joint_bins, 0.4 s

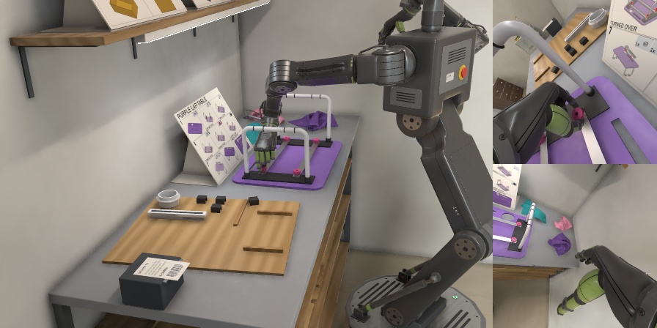R joints 51 79 -7 129 -94 103 -139, 353 -345 410, -1 0 -100, 100 -1 -1, 96, tips 15 -12 123, 21 106 124, 4 106 125, -13 107 122, -28 104 102. L joints 85 28 -123 72 85 -90 163, 486 305 43, 0 0 -100, 45 -89 0, 13, tips 13 -27 124, 17 -65 126, 7 -45 69, -10 -42 62, -21 -40 56. Torso joints 465. Base. Camera -748 1549 742, 68 -64 -36, -70 -71 -5

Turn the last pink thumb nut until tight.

128 128 128 128 128 128 128 255 128 128 128 128 128 128 128 128 128 128 128 128 128 128 128 128 128 128 128 128 128 128 0 124 124 128 131 130 128 128 128 128 128 128 128 128 128 128 128 128 128 128
